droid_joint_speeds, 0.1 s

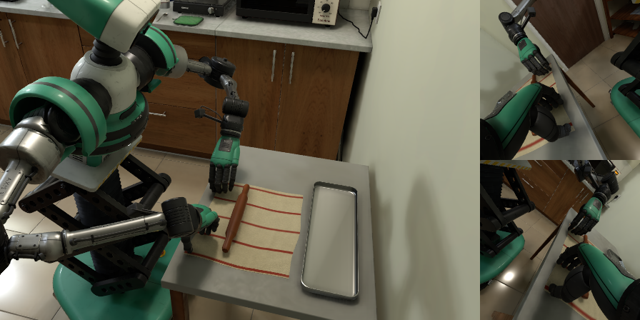R joints 42 80 -40 124 112 -63 -62, 381 -202 797, -1 7 -100, -3 100 7, 44, tips 15 17 124, 21 76 125, 4 76 125, -12 77 122, -28 79 109. L joints 65 52 -65 128 82 -59 -22, 372 22 797, 0 -7 -100, -4 100 -7, 44, tips 15 -18 124, 21 -76 126, 4 -77 126, -13 -76 122, -28 -79 109. Torso joints 157. Base. Camera 641 -802 1505, -20 79 -59, 96 27 3

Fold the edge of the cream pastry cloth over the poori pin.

[0.00, 0.00, 0.00, 0.00, 0.00, 0.00, 0.00, 0.54, -0.011, 0.001, 0.009, 0.000, 0.000, 0.000, 0.000, 0.000, 0.000, 0.000, 0.000, 0.000, 0.000, 0.000, 0.000, 0.00, 0.00, 0.00, 0.00, 0.00, 0.00, 0.00, 0.54, 0.000, 0.000, 0.000, 0.000, 0.000, 0.000, 0.000, 0.000, 0.000, 0.000, 0.000, 0.000, 0.000, 0.000, 0.000, 0.000, 0.000, 0.000, 0.00]
